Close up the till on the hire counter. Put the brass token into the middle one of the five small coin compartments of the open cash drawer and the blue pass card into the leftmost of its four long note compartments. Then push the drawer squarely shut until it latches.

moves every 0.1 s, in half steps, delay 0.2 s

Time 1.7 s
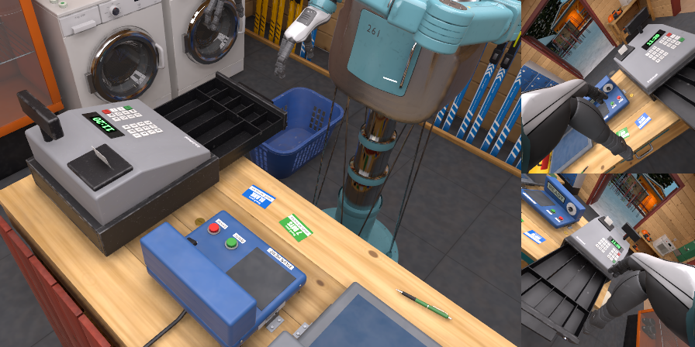C545 R484673582500600500431500428096t515488623i521606624m504606625e533581645 L529661505500600500569500572096t515512623i521394624m504394625e596614469

hold
R500504500 L500504500
R500512500e500522510 L500512500e496532498
R500524500e499540514 L500524500e492556496
R500536498e499552514 L498538500e490568496
R500546500e495556512 L498546500e490572496
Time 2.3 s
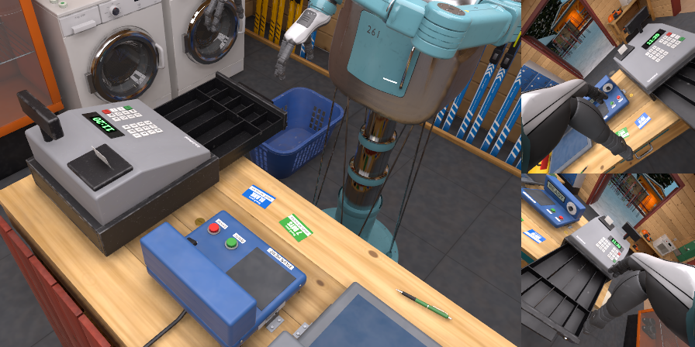C545 R483676582500600500431500428096t515488623i521606624m504606625e533585647 L529664505500600500569500572096t515512623i521394624m504394625e595620468

R500552500e491560512 L500552500e490576496
R500548500e494554508 L500548500e492566498
R500542500e498546504 L500542500e494558498
R500538500e500542500 L500538500e494554498
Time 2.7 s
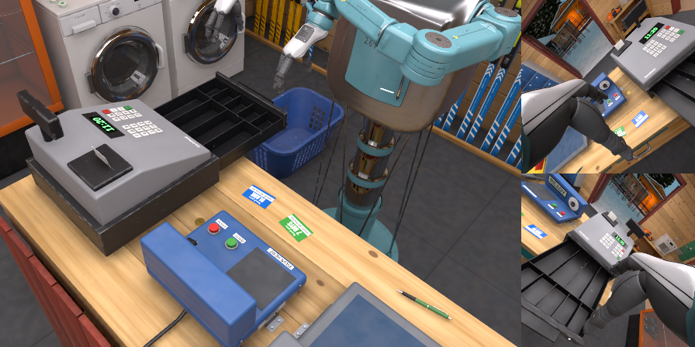C545 R483686582500600500430500428096t515488623i521606624m504606625e532597650 L529674505500600500569500572096t515512623i521394624m504394625e594635467

R500536498e502540500 L500536500e494552498
R500540500e502542500 L500540500e492556498
R500542500e500546500 L500542500e492558498
R500540500e502544500 L500540500e492556498
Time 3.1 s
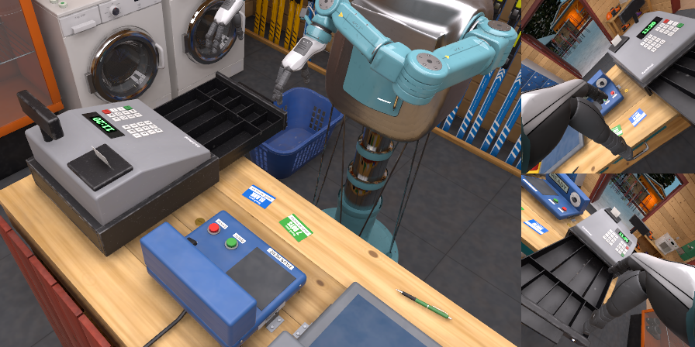C545 R483695582500600500430500428096t515488623i521606624m504606625e532606650 L529682505500600500569500572096t515512623i521394624m504394625e592647467

R500540500e502542500 L500540500e492556498
R500542500e500542500 L500542500e492558498
R500538500e502540498 L500538500e492554500
R500538500e504540498 L500536500e490552500
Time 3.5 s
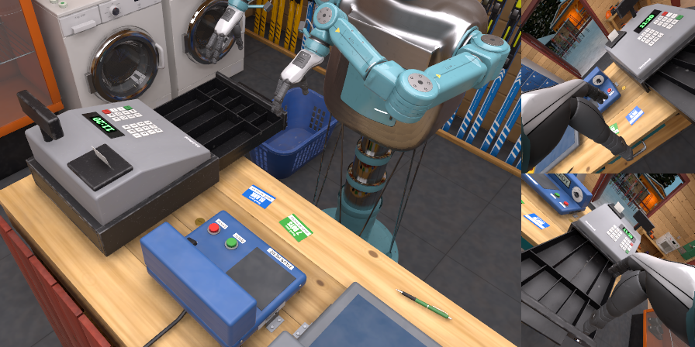C545 R483704582500600500430500428096t515488623i521606624m504606625e532615650 L529691505500600500569500572096t515512623i521394624m504394625e590659467

R500542500e502542498 L500542500e490560500
R500542500e502542498 L500542500e490560500
R500540500e504542498 L500540500e490552498
R500536500e508542498 L500536500e490542496
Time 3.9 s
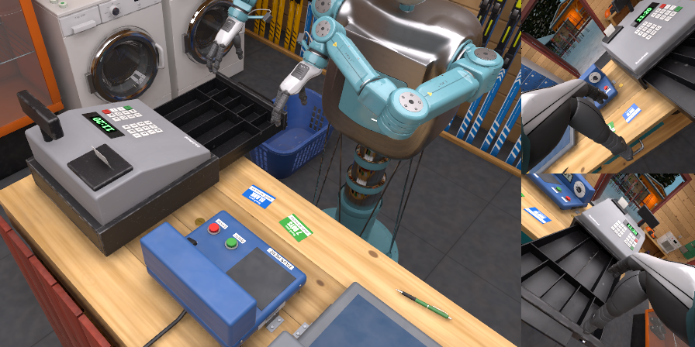C545 R483711582500600500431500428096t515488623i521606624m504606625e533622650 L529698505500600500569500572096t515512623i521394624m504394625e589668466

R502530500e514540499 L500530500e490532496
R502518500e512528501 L500518500e494518496
Re506514502 L502506502
hold
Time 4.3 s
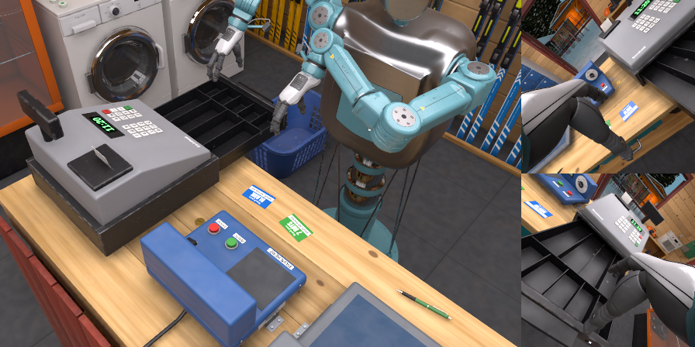C545 R484718582500600500430500428096t515488623i521606624m504606625e535632650 L529706505500600500569500572096t515512623i521394624m504394625e587679466

hold
hold
R498502500
hold
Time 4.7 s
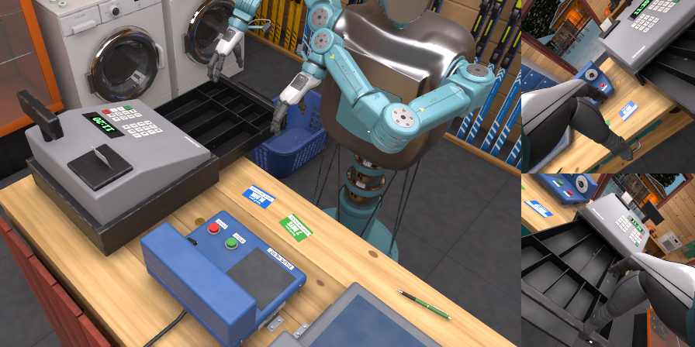C545 R484718582500600500430500428096t515488623i521606624m504606625e535632650 L529705505500600500569500572096t515512623i521394624m504394625e587678466

Rm500498500
Ri498500500m500481499
Ri496500500m500456485
Ri495500500m501446462
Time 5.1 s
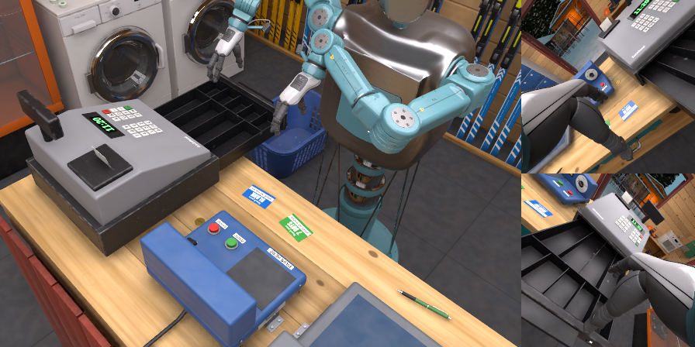C545 R483718582500600500430500428096t515488623i521606624m504600625e535632650 L529706505500600500569500572096t515512623i521394624m504394625e587678466

Rm502460457
Ri498500500m502484470
Rm501496488
Rm500499494
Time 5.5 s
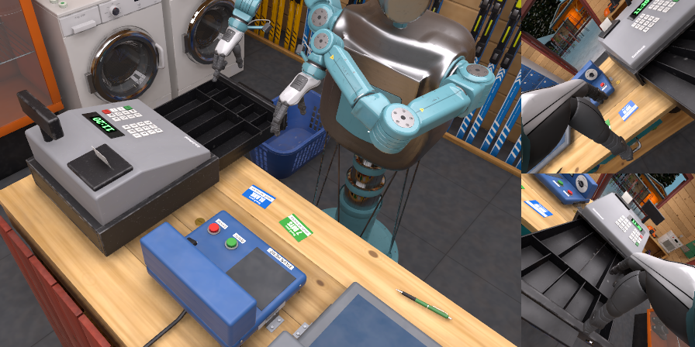C545 R483718582500600500430500428071t515488623i516604624m506544582e535632650 L529706505500600500569500572096t515512623i521394624m504394625e587678466

Rm500500495
Re499514512
Re499536528
Re498552536
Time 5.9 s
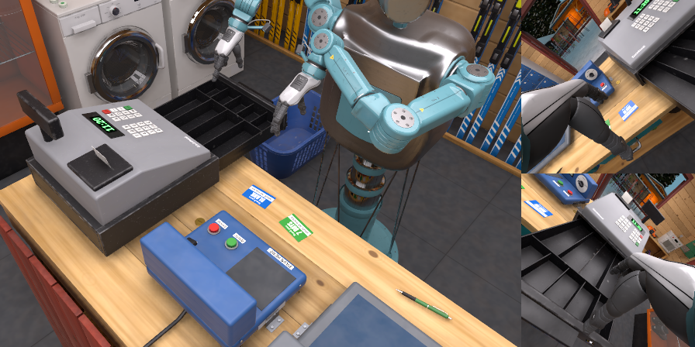C545 R484718582500600500430500428072t515488623i516606624m506544574e535633651 L529706505500600500569500572096t515512623i521394624m504394625e587678466

Re496556536
Re496556532
Re495556528
Re495556524
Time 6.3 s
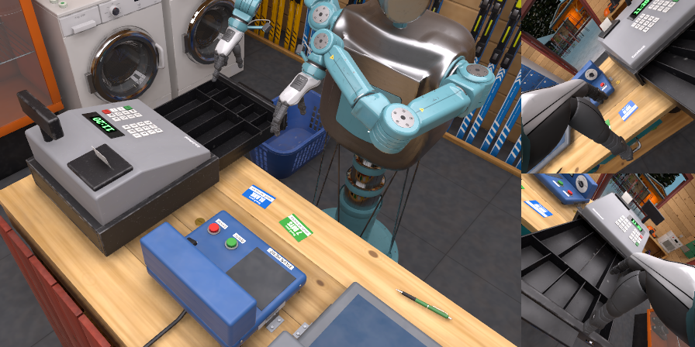C545 R483718582500600500430500428072t515488623i515606624m506544574e535645658 L529706505500600500569500572096t515512623i521394624m504394625e587678466

Re495554520
R500500492t500504501i500496501e487548511 L504500496
R497498472t500510501i500491501e468534498 L519498485e517486479
R494496448500502500500t500512501i500488501e441528481 L537498470e536468460
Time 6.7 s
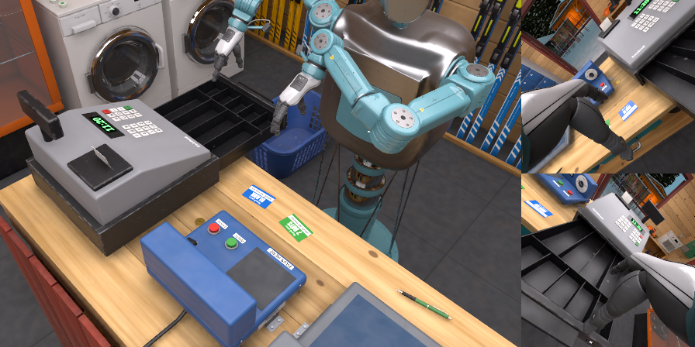C545 R483718582500600500431500428070t515489623i516604624m506544574e533656662 L529706505500600500569500572096t515512623i521394624m504394625e587679465

R492494420500504500500t500511500i500487496e410540462 L558496453e559454441
R491490399500504500500t500510495i500487489 L573496443e577444434
R489490389500504500500t500512487i501487483 L581494438e595436432
R487490387500506500500t501512483i501490487 L583494436e605434441
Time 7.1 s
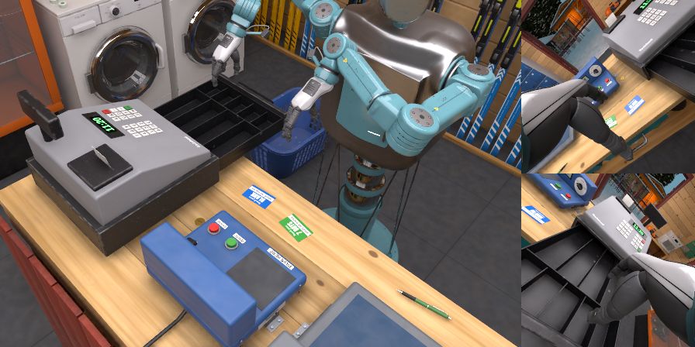C545 R482717566500600500429500429046t515504624i516585620m506544574e516665655 L541705496500600500569500572096t515512623i521394624m504394625e598670454

R489490385t501509487i500497493 L583494436e610448451
R490490383500504502500i500497499 L583494436e608476459
R492490383500504502500t500503498 L583492436e612498461
R492492383500504500500i500499500 L585494436
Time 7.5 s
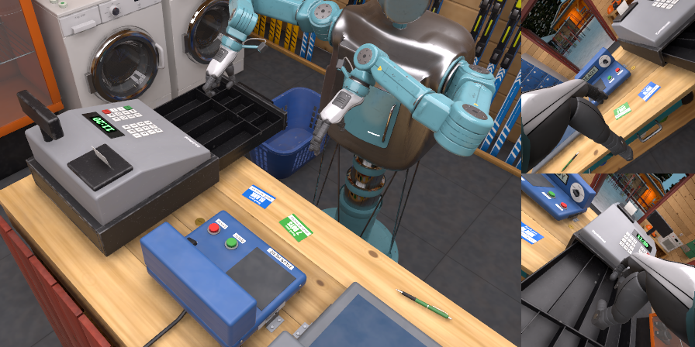C545 R479715542500600500427500432028t517517607i516576607m506544574e494685630 L558704482499600500569501572096t515512623i521394624m504394625e621660443

R490490383500504500500t500506499i500496499m500500498 L583494436
R491492385500504502500t500501500i500499500m500499500 L581496438
R491492385500504502500t500503499i501496499m500500499 L579494440
R489492385500504502500t500499500i500501500m500500501e502494384 L569494445
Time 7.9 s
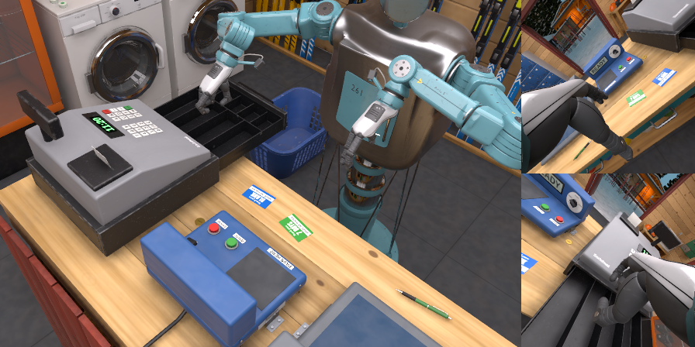C545 R476713518501600500424501435022t516521606i517573607m506544573e486693601 L576702469500600500569500572096t515512623i521394624m504394625e647663437

R489490385500504502500e509484388 L552496456
R487490385498504502500 L531498471
R488492383498504502500 L513498487500500498500
R487494385498504502500
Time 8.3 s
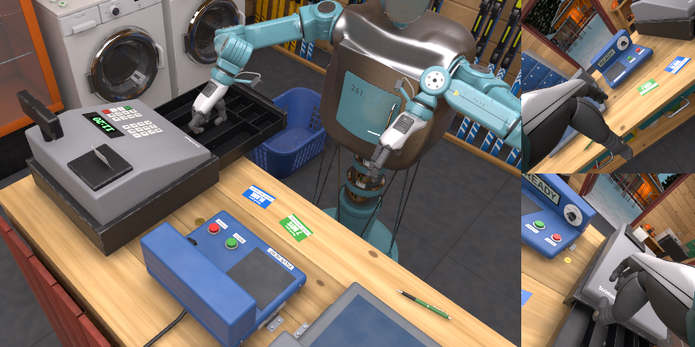C545 R474711494501600501422501437023t516521606i517574607m506544574e488691576 L587702460500600500569500572096t515512623i521394624m504394625e666667439

R487494385
R487504387498504502500 L500500500
R489528393
R490558411498502502500
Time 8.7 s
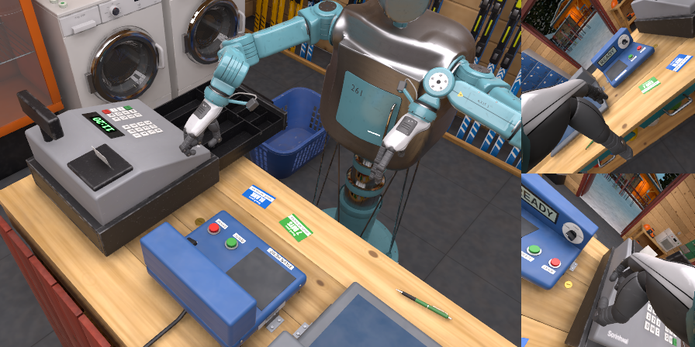C545 R472710470501600501420501440023t516520606i517574607m506544574e498685553 L587701459501600500569500572096t515512623i521394624m504394625e666667439

R491588445
R493608474
R494618492
R498618496
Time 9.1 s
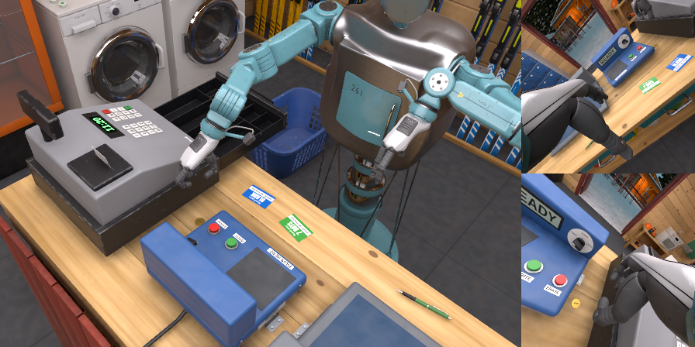C545 R470726457500600501419501441023t516520606i517574607m506544574e508687541 L587701459500600500569499572096t515512623i521394624m504394625e666667439

R498612500
R498598500
R500574500
R500546500
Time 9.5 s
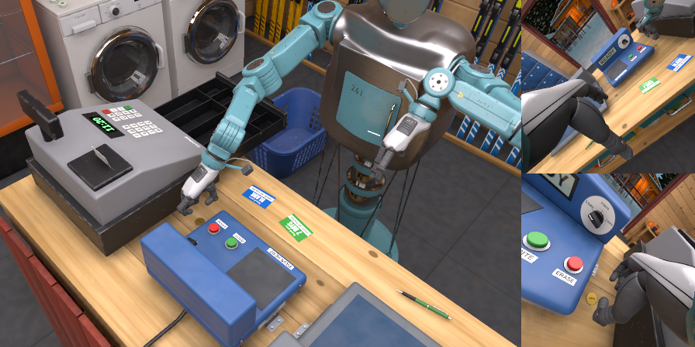C545 R470749456500600500420500441023t516520606i517574607m506544574e512698541 L587701459500600500569499572096t515512623i521394624m504394625e666667439

R500520500500502500500
hold
R500500500
hold
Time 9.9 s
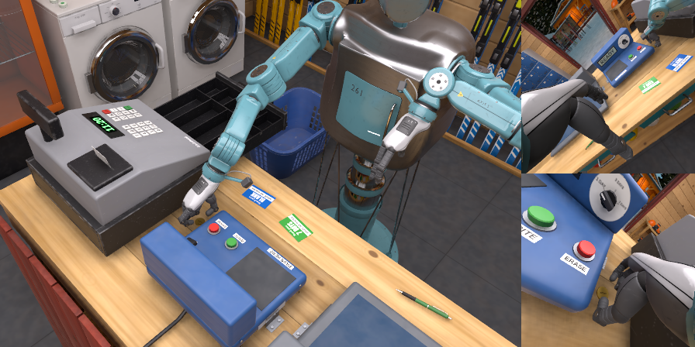C545 R470755456500600500419500441023t516520606i517574607m506544574e514700540 L587701459500600500569499572096t515512623i521394624m504394625e666667439

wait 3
R500506502498500502500
R500510504e487506515
R500512504498500502500
R500510502
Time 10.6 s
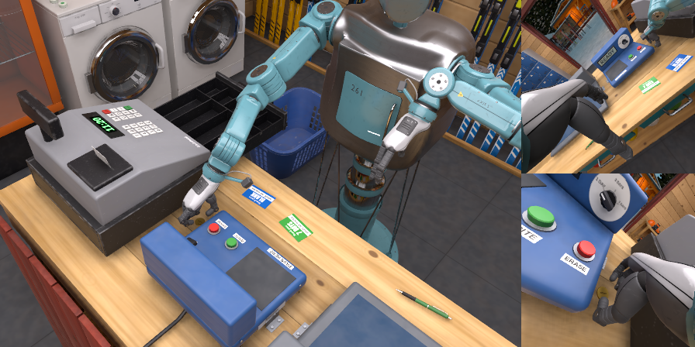C545 R470756457499600500419499441023t516520606i517574607m506544574e512701541 L587701459500600500569499572096t515512623i521394624m504394625e666667439

R502512502
R500514500
R500514500
R500512500
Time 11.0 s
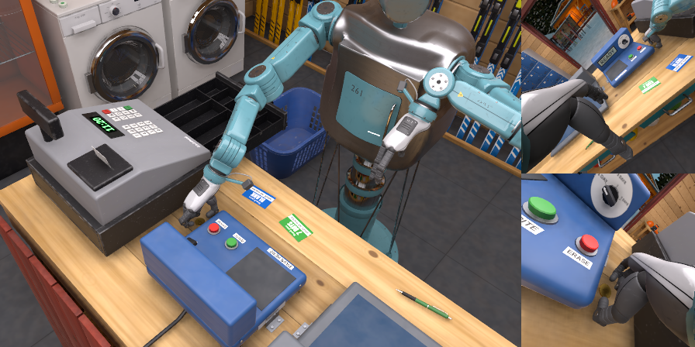C545 R470758457499600499419498441023t516520606i517574607m506544574e512702541 L587701459500600500569499572096t515512623i521394624m504394625e666667439

R500500500
Rt500499501
Ri500500501
hold
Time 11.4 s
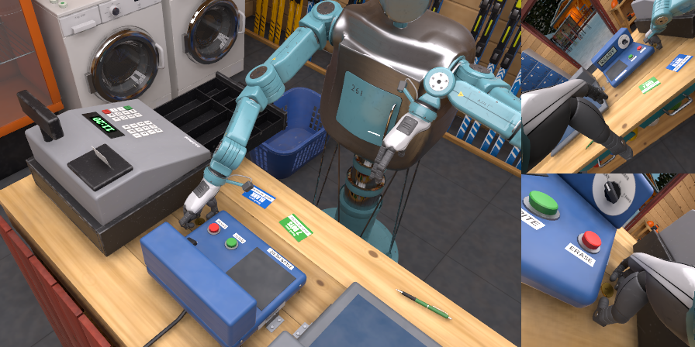C545 R470759457499600499419498441024t516520606i517574607m506544574e513702541 L587701459500600500569500572096t515512623i521394624m504394625e666667439

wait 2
Rt500501500i500498500
Rt501504500i501495500
hold
Rt501505500i501495500
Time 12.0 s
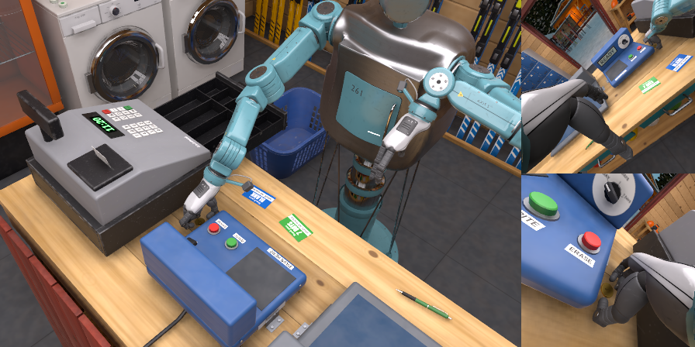C545 R470759457499600499419498441022t516521607i517572608m506544574e513702541 L587701459500600500569499572096t515512623i521394624m504394625e666667439

R500502500i500495500
Ri500495500
Rt500502500i500495500
Rt500503500i500495500
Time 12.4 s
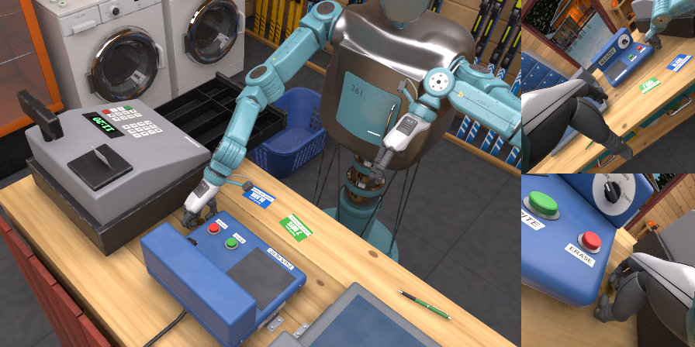C545 R470759457499600499419498441014t517525606i518565608m506544574e513702541 L587701459500600500569499572096t515512623i521394624m504394625e666667439

R500504500t500499500i500499500
Rt500502499i500498499m500500499
R500502502t500503498i501497498m500500497
Rt500503499
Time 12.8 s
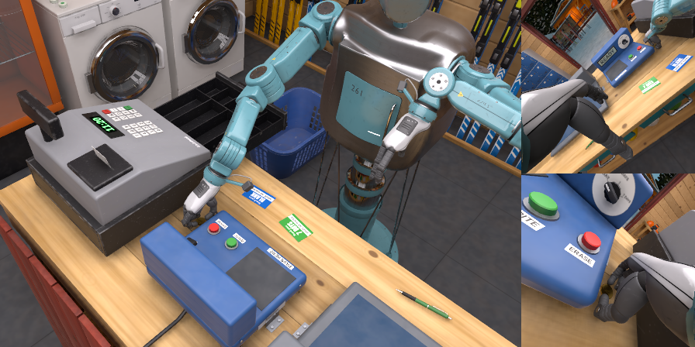C545 R470759457499600499419498441013t517525606i518564608m506544574e513702541 L587701459500600500569499572096t515512623i521394624m504394625e666667439

Rt500503499i501495498m500500497
Rm500500497
hold
Rm500500497
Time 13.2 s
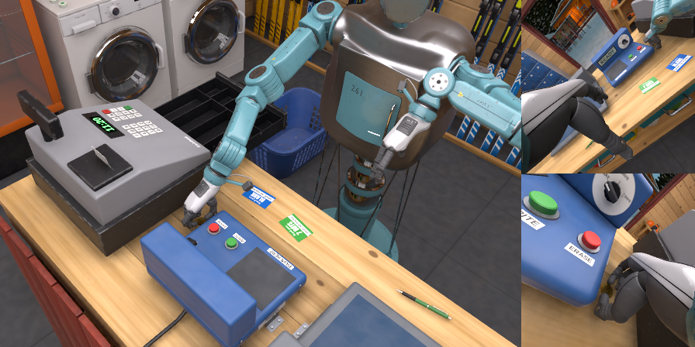C545 R470759457499600499419498441013t518527607i518565608m506544570e512702542 L587701459500600500569499572096t515512623i521394624m504394625e666667439

R500498500
R500494500m500500497
R500482498
R500462498
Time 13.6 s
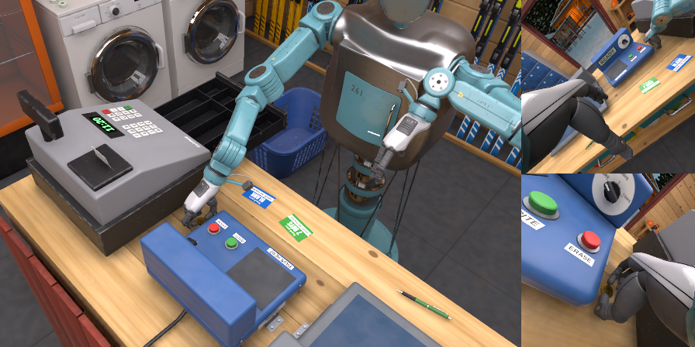C545 R470759457499600499419499441012t518527607i518565608m506544566e512702542 L587701459501600500569499572096t515512623i521394624m504394625e666667439

R500442500500498500500
R500420500
R500400502500498498500
R502390506500496498500
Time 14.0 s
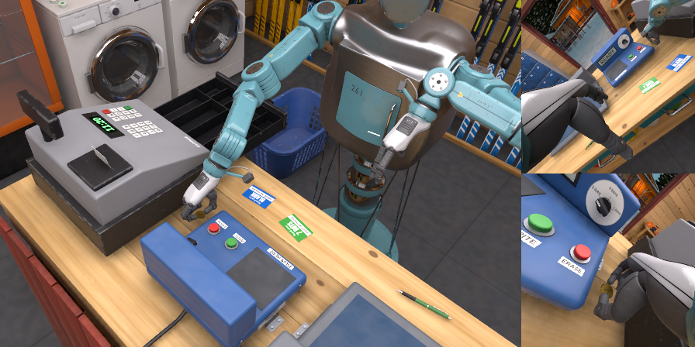C545 R470747457499600499420498441012t518527607i518565608m506544565e509698543 L587701459500600500569499572096t515512623i521394624m504394625e666667439

R503394520500494498500
R508406544498490498500e449474552
R511426571498486496500
R515454595498482494500
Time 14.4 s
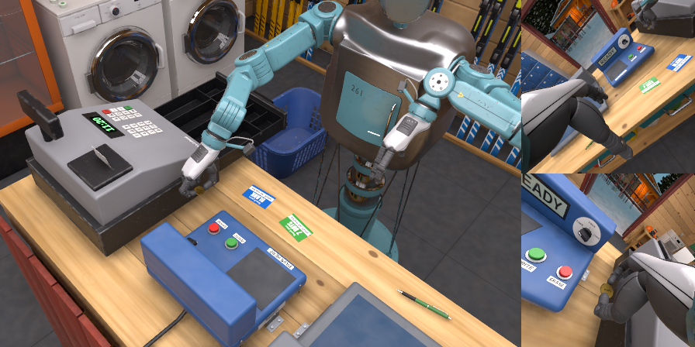C545 R471725461500600498422498437012t518527607i518565608m506544565e501691549 L587701459500600500569499572096t515512623i521394624m504394625e666667439

R519478607498480494500
R519490613498478494500
R519494613498478492500
R519496613498480492500
